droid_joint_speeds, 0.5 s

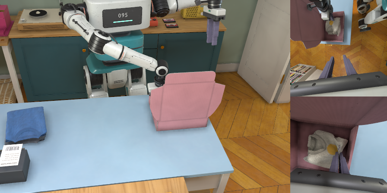R joints 89 -12 -115 64 -79 63 -97, 451 118 797, 1 7 -100, -17 -98 -7, 5. L joints 142 82 -109 116 104 -106 -55, 369 396 1111, 21 0 -98, -98 1 -21, 37. Torso joints 356. Base. Camera 1492 -381 1788, -73 29 -62, 33 94 4

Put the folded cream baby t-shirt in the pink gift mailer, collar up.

[0.00, 0.01, -0.01, 0.01, 0.00, -0.01, 0.00, 0.88, 0.00, 0.00, 0.00, 0.00, 0.00, 0.00, 0.00, 0.71, 0.000, 0.000, 0.000, 0.000]
